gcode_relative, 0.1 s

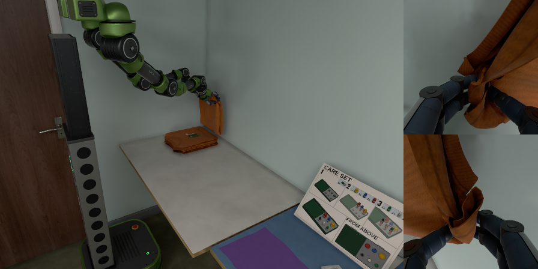R 822 109 360, 91 4 -41, 41 -19 89, 1, tips 0 -17 143, 12 1 145, -12 0 146. L 845 332 360, 91 3 -41, -38 -32 -87, 6, tips 0 24 143, 12 1 144, -12 2 146. Base. Camera -211 -1359 919, 48 77 -42, 86 -52 3

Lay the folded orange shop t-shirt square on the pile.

T1 G91 G1 X-3.2 Y-0.2 Z-1.1 A0.0 B0.0 C0.0 S0.0
T2 G91 G1 X-3.8 Y0.5 Z-1.5 A0.0 B0.0 C0.0 S0.0
